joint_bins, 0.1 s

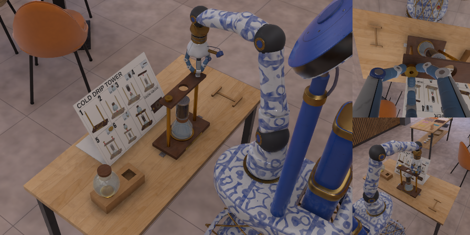R joints 40 15 22 96 -6 70 -82, 460 -160 302, 0 0 -100, 42 91 0, 22, tips 0 -20 146, 18 9 146, -15 9 146. Torso joints 472. Base. Camera -211 1041 1435, 38 -59 -71, -84 -55 1

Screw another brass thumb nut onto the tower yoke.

123 128 121 128 130 128 170 14 128 128 128 128 128 128 128 128 128 128 128 128 128
